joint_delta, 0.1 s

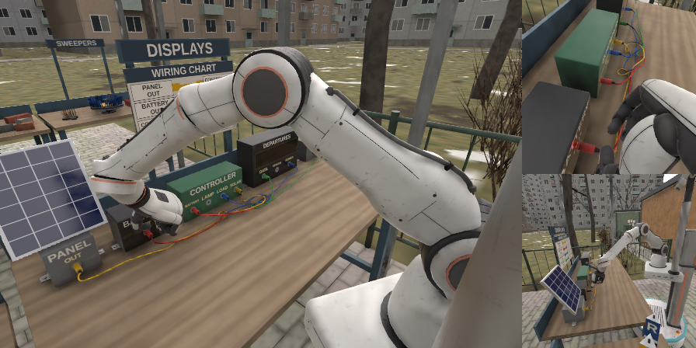R joints -52 48 77 -58 69 134, 602 479 77, 30 32 -90, 36 -91 -20, 9, tips 24 45 154, 25 89 156, 9 62 105, -14 57 94, -30 56 85. Torso joints 537. Base. Camera -142 374 594, 85 -27 -44, -31 -95 -1

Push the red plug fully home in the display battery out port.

R503529458501510485499i500499500m500500500r500500500l500500500
